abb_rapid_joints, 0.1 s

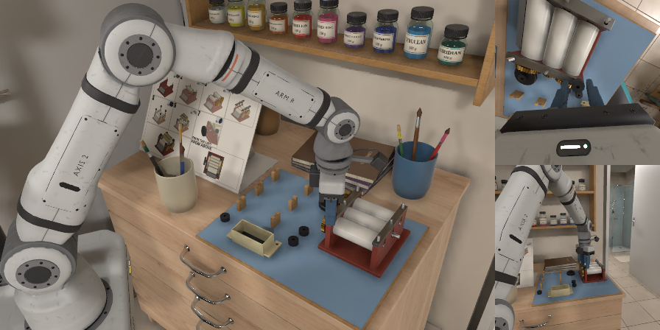R joints -1 30 97 0 53 -151, 614 7 115, 0 0 -100, -46 -89 0, 32. Torso joints 356. Camera 295 -613 722, 19 80 -57, 96 -27 -7
MoveAbsJ [-0.8,30.4,96.7,-0.2,52.7,-151.5], vmax, fine, tool0;
g_MoveTo 32.2;
Set_torso [355.7];

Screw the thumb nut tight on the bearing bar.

MoveAbsJ [-0.8,30.4,96.7,-0.1,52.6,-163.5], vmax, fine, tool0;
g_MoveTo 0.2;
